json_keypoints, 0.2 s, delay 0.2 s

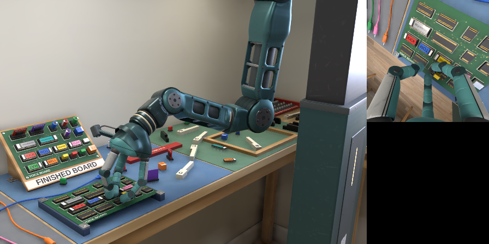R 224 415 44, 5 39 -92, -11 -91 -39, 20, tips 0 -18 152, 16 9 152, -16 9 153. Base. Camera -404 1022 469, 57 -77 -28, -80 -60 2
{"arm": {"points": [218.1, 368.3, 154.9, 226.5, 432.8, 52.1, 222.3, 396.4, 36.6], "thumb": [0.0, -18.1, 152.1], "index": [15.7, 9.0, 152.0], "middle": [-16.0, 9.2, 152.6]}, "base": [0.0, 0.0, 0.000]}

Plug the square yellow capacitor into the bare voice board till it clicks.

{"arm": {"points": [218.0, 367.4, 163.8, 226.4, 432.9, 61.6, 222.1, 396.4, 45.7], "thumb": [0.0, -18.4, 152.2], "index": [15.9, 9.6, 152.1], "middle": [-16.1, 8.7, 152.6]}, "base": [-0.2, 0.0, 0.000]}
